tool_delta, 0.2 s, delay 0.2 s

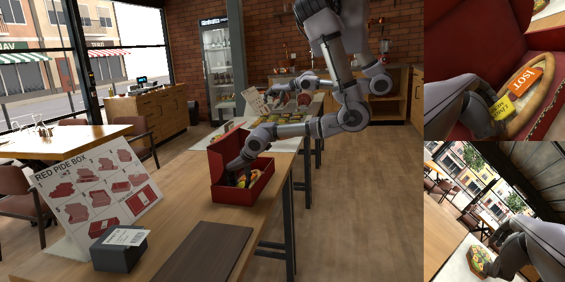R 282 281 1604, -43 85 31, -80 -52 29, 40, tips 15 20 124, 23 74 125, 5 74 125, -11 40 66, -27 37 59. L 59 501 1112, 0 100 1, 73 1 -68, 36, tips 15 -21 124, 23 -72 125, 5 -72 125, -13 -70 122, -32 -68 109. Base. Camera 1339, -3 27 96, 99 11 0

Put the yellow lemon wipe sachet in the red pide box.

R500500500500500500501t500500500r500500499l500500500 L500500500500500500502t500501500i500499500m500499500r500499500l500499500
